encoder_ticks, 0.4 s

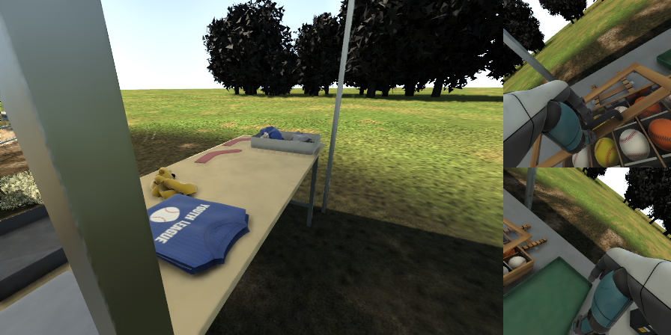R joints 103 96 -29 111 -89 89 -156, 554 -580 342, 1 0 -100, 99 -12 1, 53, tips 21 8 153, 21 108 155, 9 54 93. L joints 143 26 -91 112 66 -84 79, 722 -84 191, 6 2 -100, -99 14 -5, 8, tips 21 -43 152, 33 -71 154, 9 -71 154. Torso joints 264. Base. Camera 2120 1806 437, -14 92 -36, 99 15 -1
3217,3146,1717,3312,1038,3057,268,53,21,8,153,21,108,155,9,54,93,3675,2339,1016,3317,2800,1092,2952,8,21,-43,152,33,-71,154,9,-71,154,264,0,0,2048

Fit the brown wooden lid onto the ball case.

3217,3146,1717,3314,1038,3057,269,53,21,8,153,21,109,155,9,54,92,3660,2306,1027,3324,2796,1138,2893,0,23,-66,144,31,-59,150,8,-59,149,264,0,0,2048
